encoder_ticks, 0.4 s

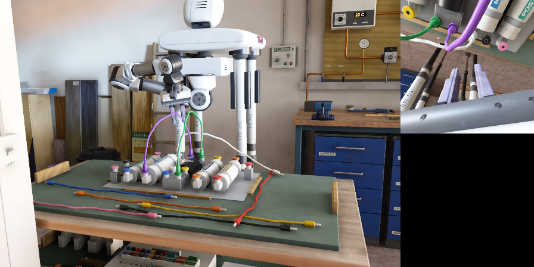R joints 78 103 -64 140 -48 102 37, 457 -20 215, -25 -1 -97, 51 -85 -12, 26. Torso joints 672. Base. Camera 1785 527 429, -93 -32 -18, -32 95 -2
2936,3220,1321,3644,1498,3205,2469,26,672,0,0,2048

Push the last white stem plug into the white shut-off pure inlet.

2818,3215,1375,3671,1527,3149,2430,26,672,0,0,2048
